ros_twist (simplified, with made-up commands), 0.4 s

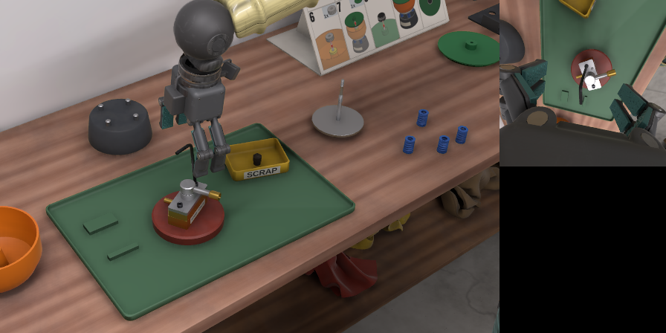R 731 78 151, 13 1 -99, -94 32 -12, 112. Camera -2 807 957, 50 -59 -63, -75 -66 3

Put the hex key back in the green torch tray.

twist: {linear: {x: -0.014, y: -0.007, z: -0.023}, angular: {x: 0.23, y: -0.51, z: -1.03}}
gripper: {position: 0.112}
